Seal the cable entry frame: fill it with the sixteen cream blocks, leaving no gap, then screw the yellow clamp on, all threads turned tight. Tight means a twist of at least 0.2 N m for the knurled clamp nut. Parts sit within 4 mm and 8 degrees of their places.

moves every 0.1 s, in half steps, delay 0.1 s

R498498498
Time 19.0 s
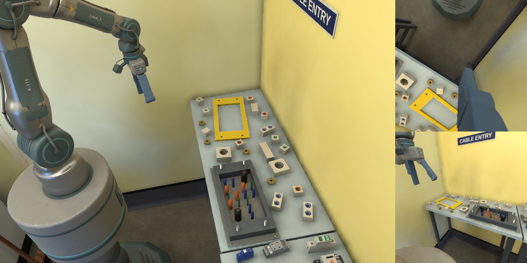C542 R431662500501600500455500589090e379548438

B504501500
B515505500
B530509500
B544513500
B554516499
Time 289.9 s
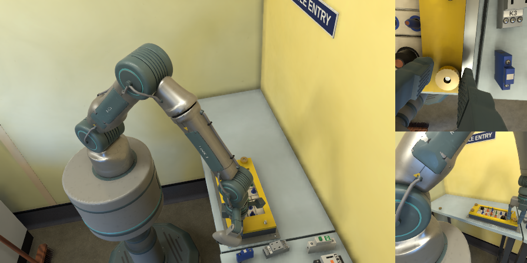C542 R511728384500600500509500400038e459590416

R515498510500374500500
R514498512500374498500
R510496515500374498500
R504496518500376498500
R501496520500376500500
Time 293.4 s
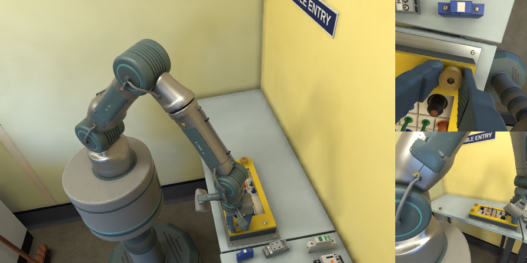C542 R507728389500600500402500518026e458588419

R506498513500626500500
R509498511500624500500
R511498509500624500500
R513498506500624500500
R512498502500624500500
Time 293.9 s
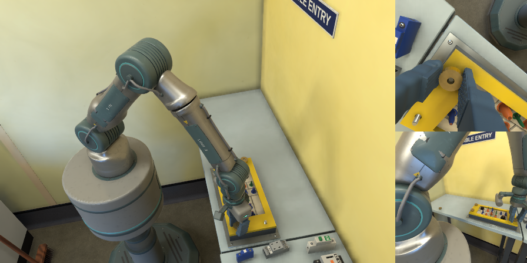C542 R509728392500600500472500596026e459589420

R512498498500624500500
R512498497500626500500
R511498493500626500500
R509498491500624500500
R507498489500624500500
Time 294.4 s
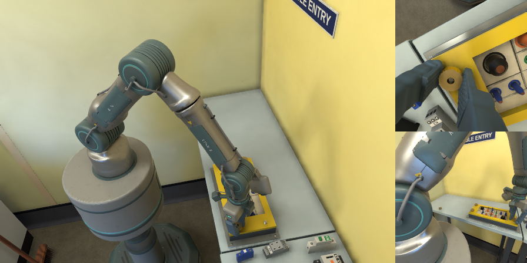C542 R512728391500600500566500575026e460590420

R502498488500624500500
R500498486500624500500
R496498486500624500500
R494498487500626500500
R491498489500626500500
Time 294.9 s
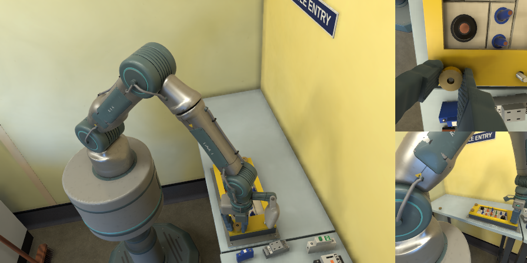C542 R513728388501600500597499475026e460591418

R489498491500624500500
R487498494500624500500
R485496496500622500500
R486496500500606500500
R488496502500584500500
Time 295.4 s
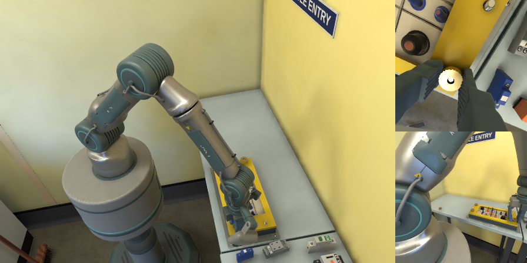C542 R511728386501600499521499402026e459590417

R490496501500558500500
R494496503502538500500
R496496502502520500500
hold
hold
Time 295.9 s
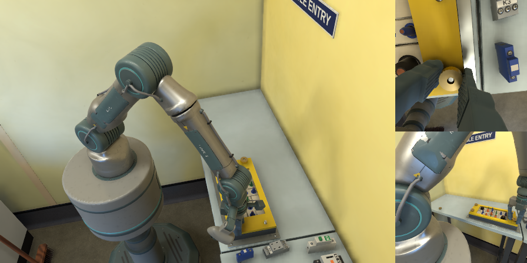C542 R509728386501600499473499404026e458590417

R498496500502500500512
hold
hold
hold
R498498502500498500500
R498498496500484500500
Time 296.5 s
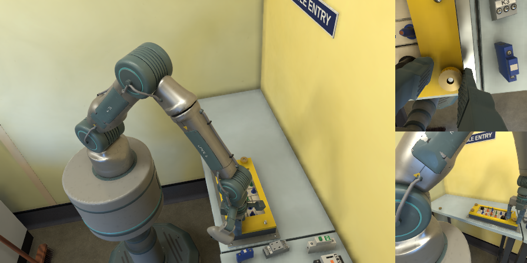C542 R509728386501600500473500404038e458590417

R499498492500462500500
R507496493500426500500
R512496500500394500500
R517498506500378500500
R515498510500374500500
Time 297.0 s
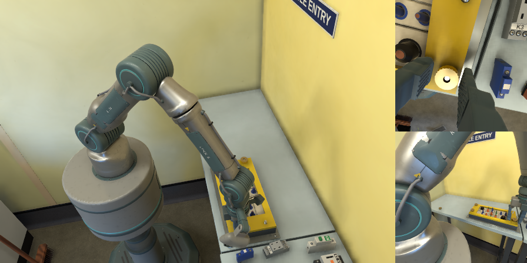C542 R511728385500600500531500405038e460591417

R512498513500374500500
R508496517500376498500
R504496518500376498500
R503496520500374498500
R499498520500374500500
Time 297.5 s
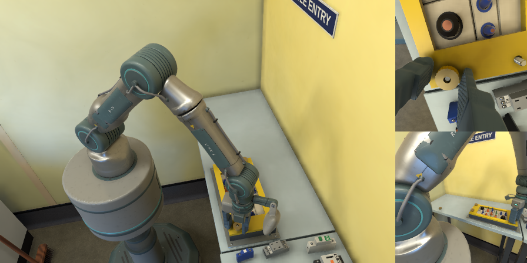C542 R514728388501600499599499486038e461591419

R493498521500374500500
R488498518500376500500
R484496514502376500500
R483496512500374500500
R481496508500374500500
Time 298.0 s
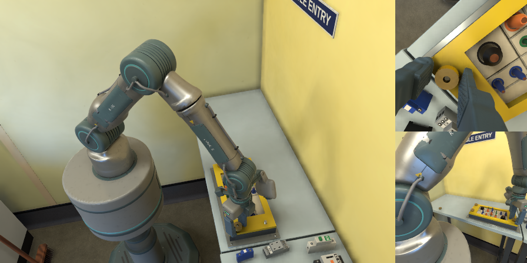C542 R513728393501600500557500582038e460589421

R478498505500374500500
R476498501500376502500
R477498497500376500500
R481496492500376500500
R482496488500374500500
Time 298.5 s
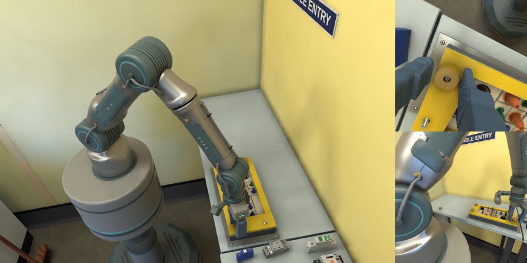C542 R508728393501600500451501587038e458587420

R486496486500374500500
R490498483500374500500
R494498483500374500500
R498498482498374500500
R502498484498384500500
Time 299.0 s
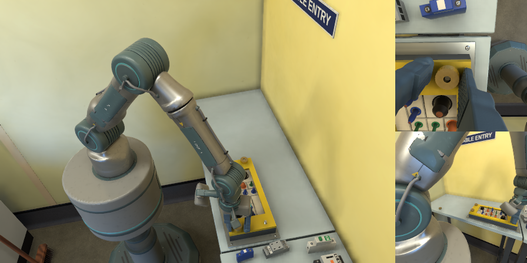C542 R506728389501600500400501494038e457588418

R505498491498424500500
R506498501500470500462
hold
hold
hold
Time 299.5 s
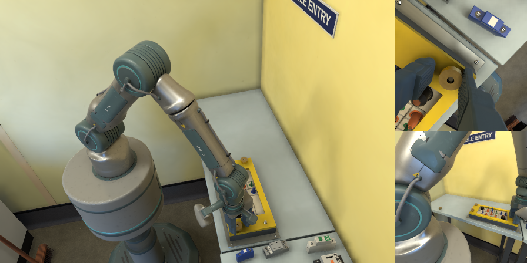C542 R507728387501600500413500451027e457589418

R498498502500504500500
R497498504500528500500
R497498506500558500500
R497498510500590500500
R498498514500610500500
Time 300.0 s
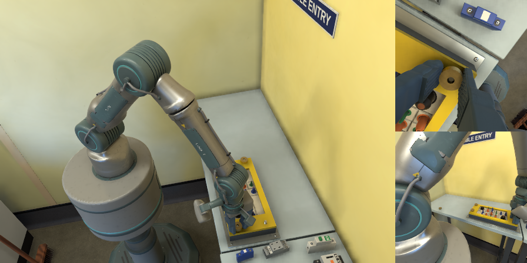C542 R507728388500600500403500477026e458588418

R500498514500622500500
R504498514500624500500
R506498513500624500500
R507498511500624500500
R511498509500624500500
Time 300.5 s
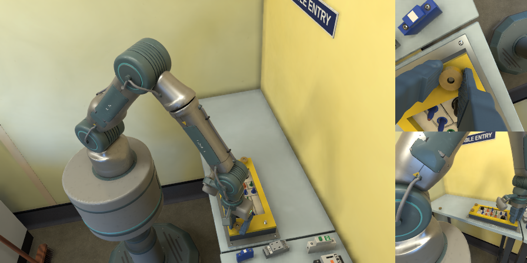C542 R508728391501600500434501575026e458588420

R511498505500624500500
R512498502500624500500
R512498498500626500500
R512498497500626500500
R509498493500624500500
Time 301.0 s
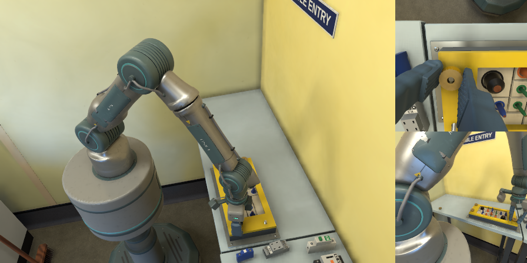C542 R511728392501600500538500593026e460589420

R507498491500624500500
R505498489500624500500
R502498488500624500500
R500496488500624500500
R496496486500626500500
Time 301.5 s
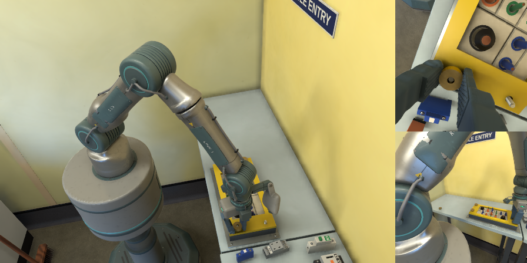C542 R513728389501600500600499508026e461591419

R494496487500626500500
R491496489500626500500
R489496491500624500500
R487496494500624500500
R485496496500622500500
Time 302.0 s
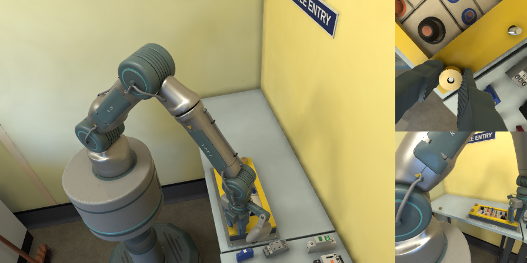C542 R512728386501600499552499414026e460590417

R486496500500606500500
R488496502502586500500
R492496501502560500500
R494496503502538500500
R496496502502518500500
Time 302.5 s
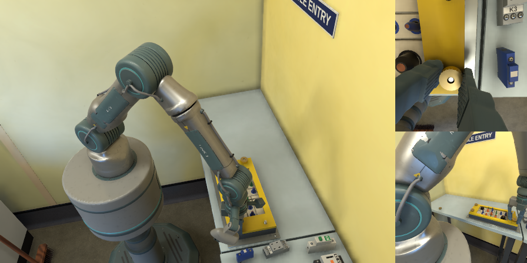C542 R509728386501600499478499403026e459590417

hold
hold
R498496500502500500512
hold
hold
hold
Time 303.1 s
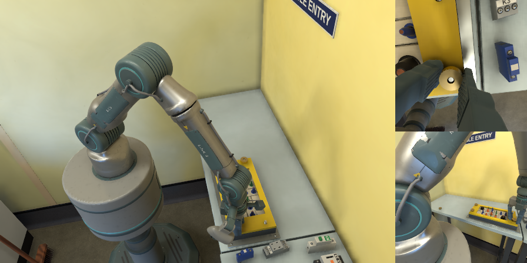C542 R509728386501600499473499404037e458590417

R496498502500498500500
R498498496500484500500
R501496492500464500500
R507496493500428500500
R512498500500398500500
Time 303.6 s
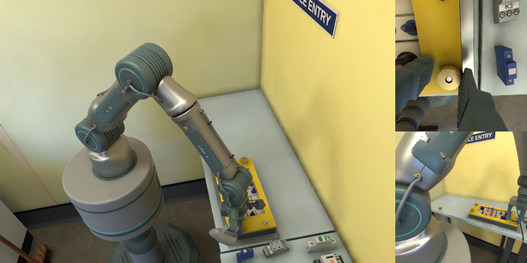C542 R510728384501600499490499400038e459590416

R515498506500384500500
R515498508500380500500
R512498513500380500500
R510498515500380498500
R506496517500380498500
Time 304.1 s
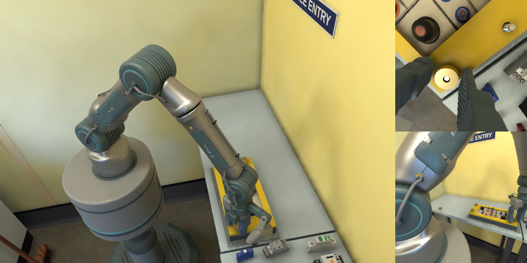C542 R514728386500600499581500441038e461591418

R502496518500380500500
R499496520500380500500
R494498519502380500500
R490496517502380500500
R486498516500380500500
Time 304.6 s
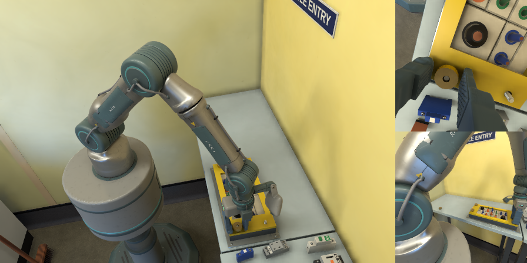C542 R514728391500600500591500542038e461590420

R484496514500380500500
R483498510500388500500
R486498502500428500500
R491498495500470500462
R495498495
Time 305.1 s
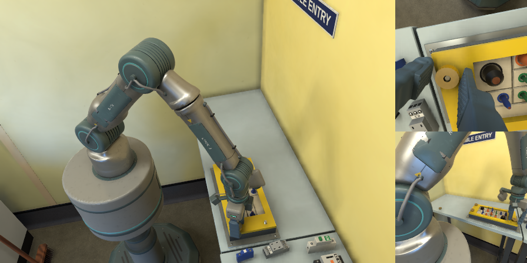C542 R511728393501600499528501596038e460589421

hold
hold
hold
hold
R498496500500506500500
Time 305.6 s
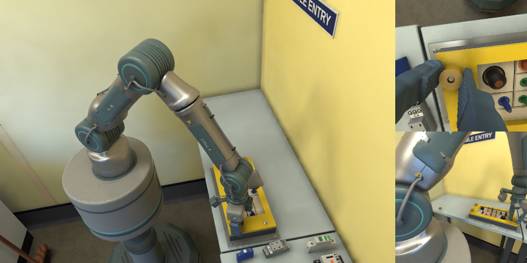C542 R511728392501600500527500596026e460589420

R500496500500528500500
R504496498500556500500
R505496495500584500500
R505496493500600500500
R505496491500608500500
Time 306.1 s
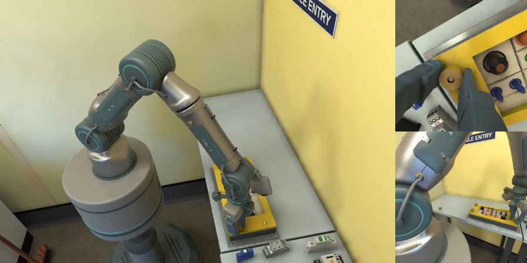C542 R512728391500600500573500568026e460590420

R503496492500610500500
R501496490500610500500
R499496490500610500500
R497496490500610500500
R495496491500606500500
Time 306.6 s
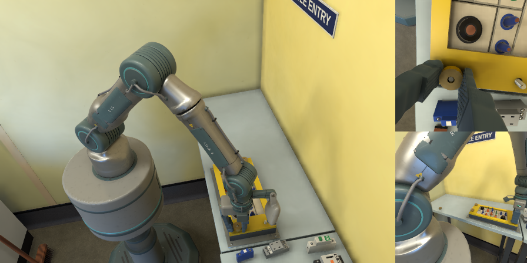C542 R513728388501600500598499478026e460591418

R493496493500598500500
R493496493500586500500
R493496495500564500500
R492498497500544500500
R494498499500524500500
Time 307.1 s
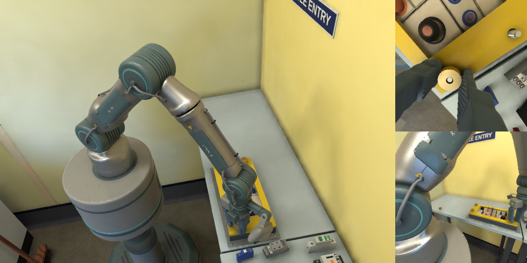C542 R513728386501600500567499426029e460591417

R494498501
hold
R496498502500504502500
hold
hold
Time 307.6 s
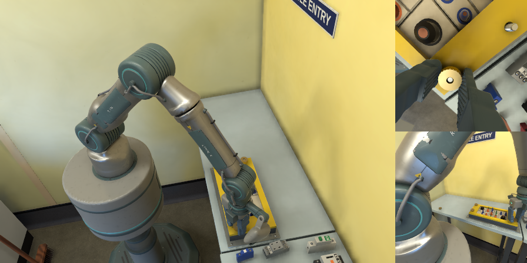C542 R512728386501600499564499424028e460591417

R496498501500504500510
R496498501500504500509
hold
hold
hold
hold
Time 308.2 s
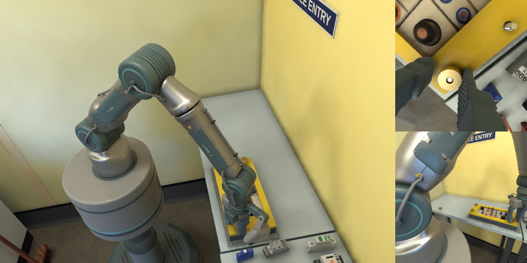C542 R512728386501600499563499423037e460591417

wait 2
R496494501
R498490500
R498480500
R498472502500498500500
R496466515500486500500
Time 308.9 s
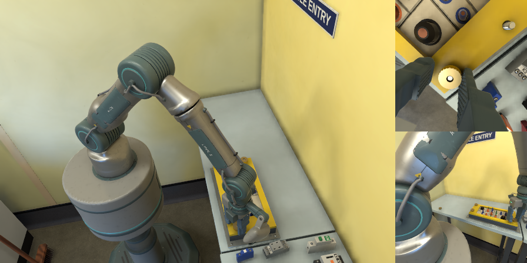C542 R512726386501600499563499422037e459589418

R492466533500470500503
R482474567500444500500
R481484589500422500500
R480494599500404500500
R480498599502396500500
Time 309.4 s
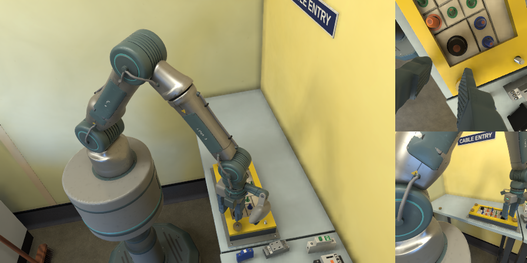C542 R510721400501600499590499457040e455583428

R478498598502392500500
R478498594502392500500
R479496589502392500500
R481496585502392502500
R482496583500392500500
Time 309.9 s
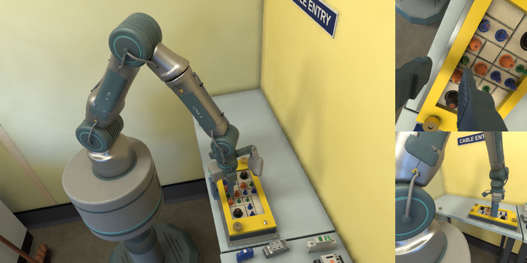C542 R505721424501600499587500550040e452578440

R482498581500392500500
R482498581502392500500
R482498579502392502500
R482498577502392502500
R483496575502392500500
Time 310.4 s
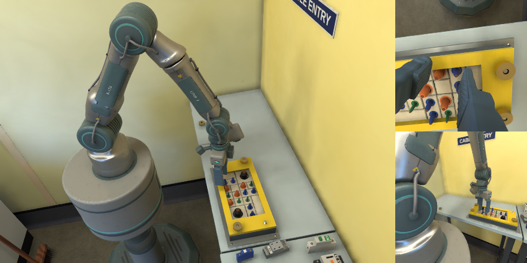C542 R501721445500600499508501600040e450576450

R483496575502394500500
R484498577502394500500
R484498577502392500500
R483498575502392500500
R481498575500392500500
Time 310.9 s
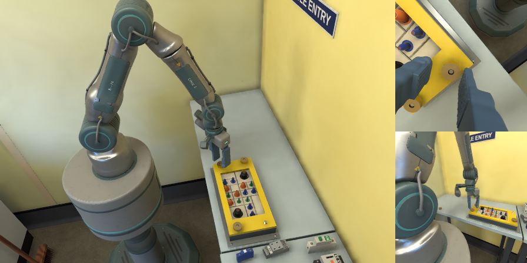C542 R497721465501600500423501564040e448575460

R482498577500392502500
R484498579500392502500
R484498579502392500500
R482498579502392500500
R482498581502392500500
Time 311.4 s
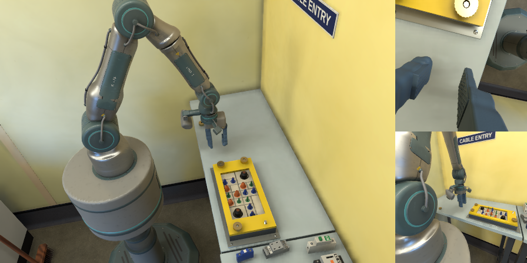C542 R493721485501600500404501473040e446575471

R483498585502392502500
R483498587502392502500
R481498591500392500500
R480498595502392500500
R479500602502394500500
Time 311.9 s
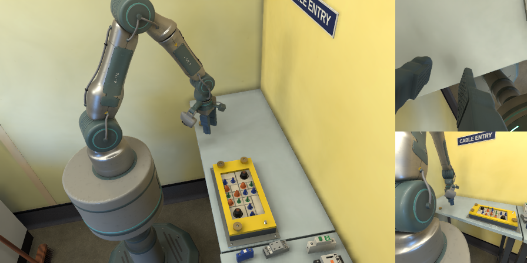C542 R488721507501600499468500405040e444577482

R478502600502400500500
R481510589502416500500
R485520572502436500500
R490534552502464500500
R492542535502486500500
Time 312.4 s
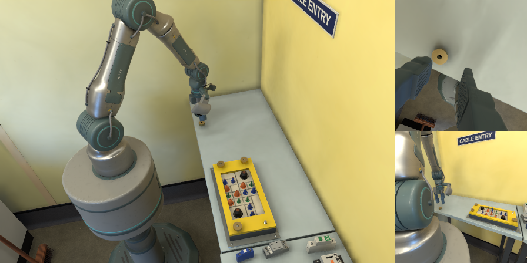C542 R483724530501600500541499409040e444583495

R494530517
hold
hold
hold
hold
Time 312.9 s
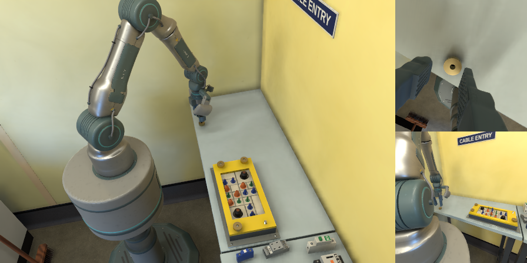C542 R482730534501600500543500410040e445585498

hold
R501498496
hold
hold
hold
R498514498
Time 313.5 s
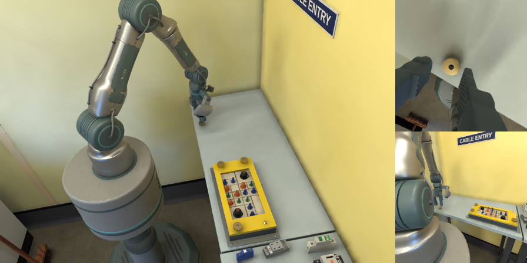C542 R483730533501600501543500410040e445585498

R498530498
R499536496
R500530498
R499524496
R498520498
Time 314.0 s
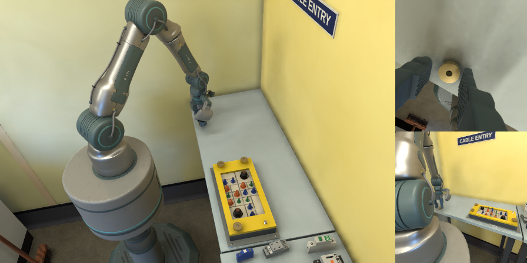C542 R483738533501600500543500410040e449590502

R498512500
R496506502
R496502502
hold
hold
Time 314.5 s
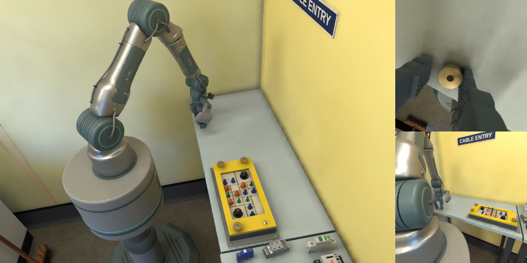C542 R482740534501600500543500410040e450592503

R500496498500500500460
hold
hold
hold
R500494498
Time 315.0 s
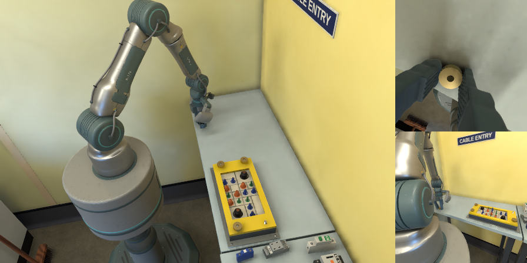C542 R483740534501600500543500410028e450592503

R500472498
R499444496500502500500
R502418486500508500500
R508406471500514500500
R518426439500518500500
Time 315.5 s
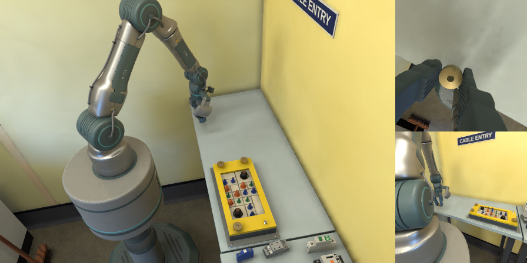C542 R483726531501600501538500408028e444582495

R527456410500520502500
R535482391500522502500
R536492387498522500500
R534498387498524498500
R534498389498526498500
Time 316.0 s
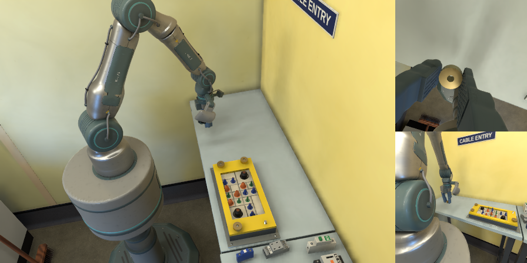C542 R492720506500600501520501402028e445577479

R534498389498526500500
R536498387498526500500
R536498387498528500500
R536498389498528498500
R534500389498528498500
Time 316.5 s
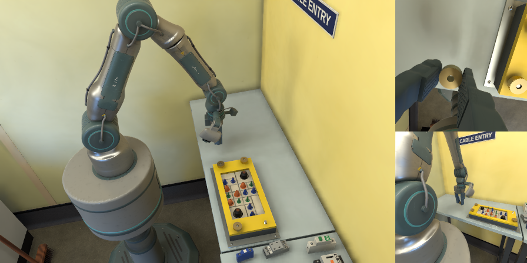C542 R502720477500600501496501400028e450576465

R534500389498528498500
R536500389498528500500
R536498389498528500500
R536498389498528500500
R534498389498528498500
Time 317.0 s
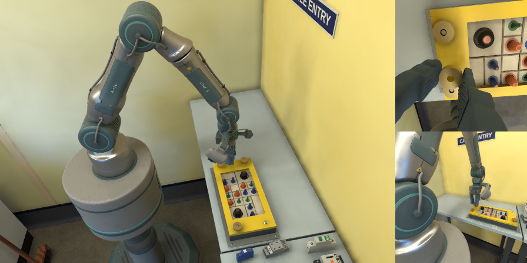C542 R511720449500600501471501404028e455579451

R534500389498526498500
R536500389498526498500
R536500391498524500500
R536498391498524500500
R536498389498522500500
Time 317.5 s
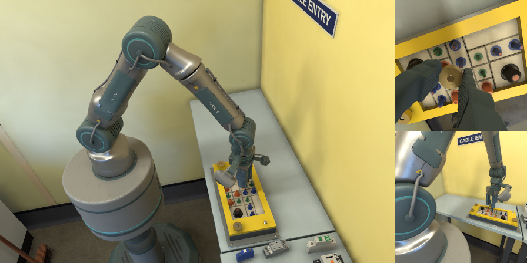C542 R521720420500600501450501413028e460584436

R534498389498520498500
R535500391498518498500
R533504397498516498500
R528512416
R518516437
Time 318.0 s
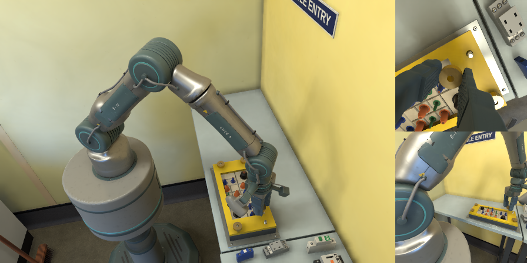C542 R530721394500600501438501421028e465593423

R508510467
hold
R498498502
hold
hold
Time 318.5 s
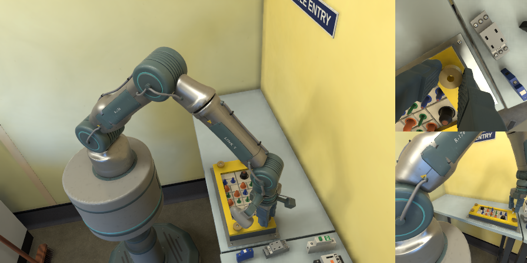C542 R531723389501600500439500421028e467595420

hold
R496496502
R495496505
hold
hold
hold
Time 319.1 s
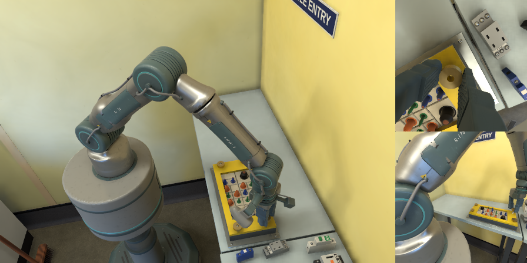C542 R531723390501600500439500421028e467595421

R498500500
R496504502
R496508502
R496508502
R498506500
R498506500
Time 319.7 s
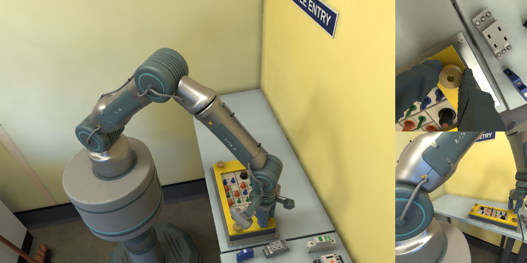C542 R531725390501600500439500421028e468596420

R498506500
R498506500
R498504502
hold
hold
R497502504500526500500
